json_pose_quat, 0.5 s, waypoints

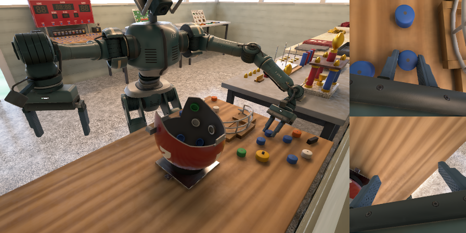R 503 -474 258, -1 -1 -100, -42 -91 1, 110. L 569 325 23, 2 -57 -82, -100 -3 -1, 34. Base. Camera 1020 -420 556, -75 41 -51, 48 88 0
{"right": {"position": [0.503, -0.474, 0.258], "rotation": [0.005, 0.977, -0.213, -0.003], "gripper": 0.110}, "left": {"position": [0.569, 0.325, 0.023], "rotation": [0.208, 0.682, -0.666, 0.219], "gripper": 0.034}, "base": [0.000, 0.000, 0.000]}

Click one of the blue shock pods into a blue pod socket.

{"left": {"position": [0.574, 0.282, 0.089], "rotation": [0.191, 0.661, -0.700, 0.195], "gripper": 0.000}}
